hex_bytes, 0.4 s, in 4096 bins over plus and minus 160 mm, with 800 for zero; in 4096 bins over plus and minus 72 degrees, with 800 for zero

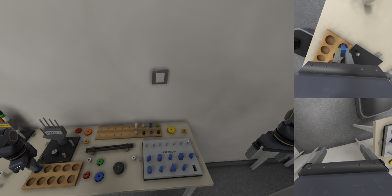R 496 506 257, 0 100 0, -99 0 10, 110. L -539 611 262, 0 100 0, -52 0 86, 13. Base. Camera 659, 0 60 80, 100 0 0

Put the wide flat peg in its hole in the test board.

8008008008008008000008007FE76A800800800FFF800800800
